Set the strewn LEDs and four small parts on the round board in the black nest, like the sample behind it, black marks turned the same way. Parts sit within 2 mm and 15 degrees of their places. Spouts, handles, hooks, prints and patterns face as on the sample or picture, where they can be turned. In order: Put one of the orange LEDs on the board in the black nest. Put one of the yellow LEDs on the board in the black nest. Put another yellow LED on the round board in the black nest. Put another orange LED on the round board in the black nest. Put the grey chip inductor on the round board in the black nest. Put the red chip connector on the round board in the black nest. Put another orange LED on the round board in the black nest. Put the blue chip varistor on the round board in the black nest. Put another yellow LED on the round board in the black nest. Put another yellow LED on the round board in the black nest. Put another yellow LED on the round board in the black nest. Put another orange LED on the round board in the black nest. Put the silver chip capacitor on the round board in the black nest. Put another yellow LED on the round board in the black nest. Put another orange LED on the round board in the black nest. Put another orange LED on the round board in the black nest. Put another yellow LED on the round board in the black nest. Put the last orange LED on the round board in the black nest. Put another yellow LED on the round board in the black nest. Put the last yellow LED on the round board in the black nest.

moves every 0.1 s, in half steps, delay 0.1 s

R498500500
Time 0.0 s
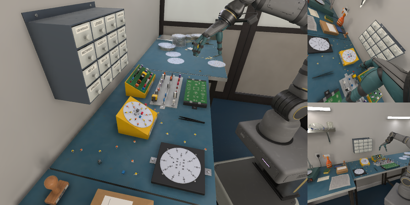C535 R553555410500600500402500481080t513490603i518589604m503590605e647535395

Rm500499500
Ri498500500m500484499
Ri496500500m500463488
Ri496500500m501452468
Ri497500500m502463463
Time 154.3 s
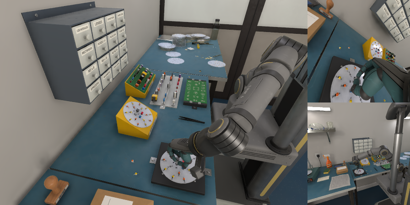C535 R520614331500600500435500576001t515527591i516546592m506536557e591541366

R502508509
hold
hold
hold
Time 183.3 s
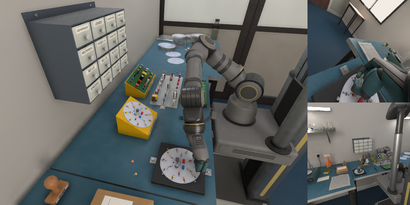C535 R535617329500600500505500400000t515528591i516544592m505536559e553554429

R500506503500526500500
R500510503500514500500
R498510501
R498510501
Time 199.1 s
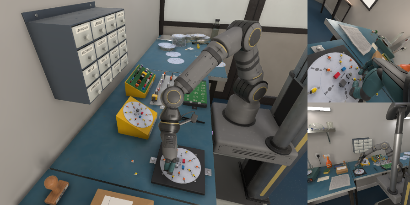C535 R514617330500600500486500401012t514522591i514557592m505537562e573534395

R458480514500520500500
R442488519500528500500
R424496525500536500500
R413502528500542500500
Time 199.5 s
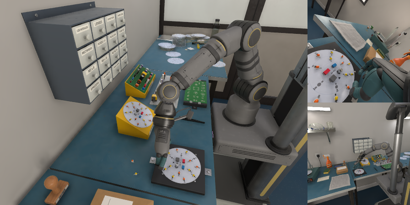C535 R505614333500600500473500404012t514522591i514557592m505537562e571535394

R407508530498544501500
R408514527498544501500
R420518523498538501500
R432520519500532500500
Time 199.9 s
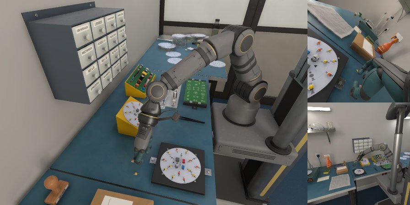C535 R490616337500600500450500414012t514522591i514557592m505537562e566539392

R453518511
R468516504500510500500
R483512500
hold
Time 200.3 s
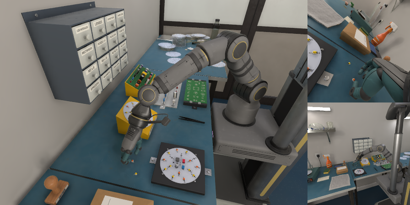C535 R483620338501600500442500418012t514522591i514557592m505537562e562543390

R497502500
hold
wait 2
R502506499t501503500i501497500
R503514498t501505500i501494500
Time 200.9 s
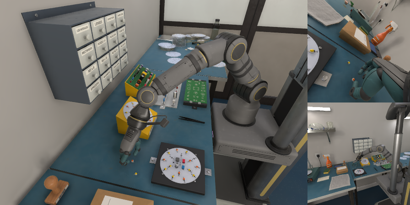C535 R483620338500600500442500418011t514522591i514556592m505537562e562543390

R503518498500502500500
R502516499t500503500i500494500
Ri501494500
Rt500501500i501494500
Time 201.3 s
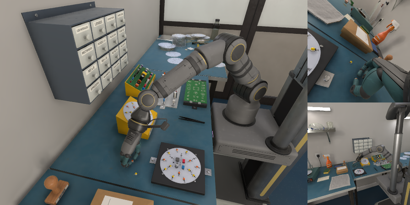C535 R483623337500600500442500419003t515527591i515549592m505537562e561544390

Rt500502500i501494499
Rt500503500i500495499
Rt500504500
Rt500501499i500499499
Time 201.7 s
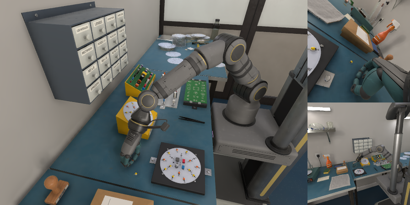C535 R483623337500600500442500419000t515528591i516544592m505537562e561544390

R500500503t500502498i500498498m500500499
Rm500500497
Rt500503499i500497499
R501498502m500500497
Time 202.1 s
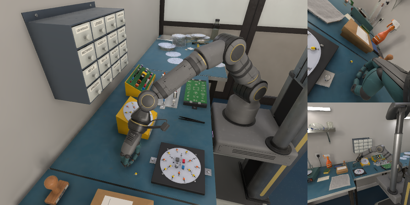C535 R483623337500600500442500419000t515528591i516544592m505537560e561544390

R501488502
R501480502
R510472503
R522472503
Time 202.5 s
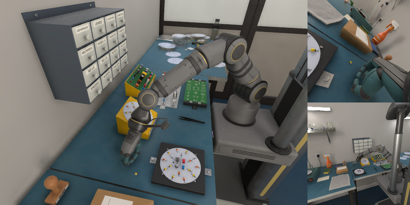C535 R484621337500600500442500419000t514528591i516544592m505537558e562543390

R545472503
R566472505m500500501
R588472507
R600474510
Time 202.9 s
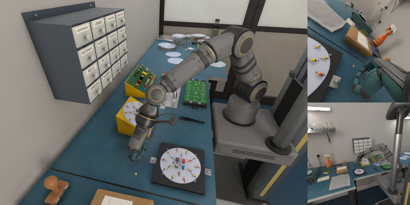C535 R493616338500600500442500419000t514528591i516544592m505537559e570537392

R607480509500502500500
R609486508
R595494506
R575500506
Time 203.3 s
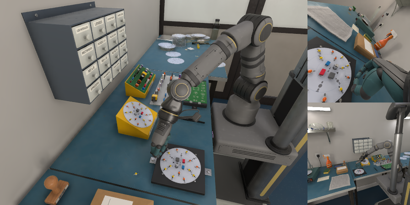C535 R511614339499600500441499419000t514528591i516544592m505537559e583529397

R542506503
R517510500
R502510499
R497508500
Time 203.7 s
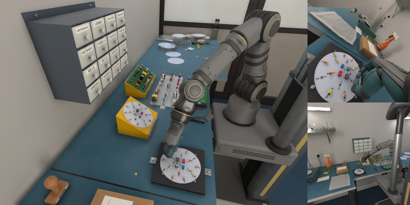C535 R516615339500600500441500419000t514528591i516544592m505537559e586528398

hold
R498500501
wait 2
R500508500
R502516499
